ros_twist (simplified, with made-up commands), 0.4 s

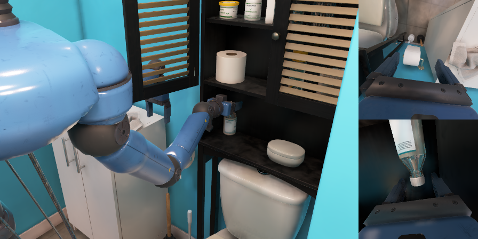R 844 -53 1036, 98 5 -19, -5 100 0, 67. L 682 216 952, 0 0 -100, 0 100 0, 94. Camera -233 -682 1576, 68 58 -45, 64 -77 -2

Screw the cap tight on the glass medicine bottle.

right_twist: {linear: {x: 0.007, y: 0.001, z: -0.070}, angular: {x: -0.02, y: 0.18, z: 0.00}}
right_gripper: {position: 0.067}
left_twist: {linear: {x: 0.000, y: 0.000, z: 0.000}, angular: {x: 0.00, y: 0.00, z: 0.00}}
left_gripper: {position: 0.094}
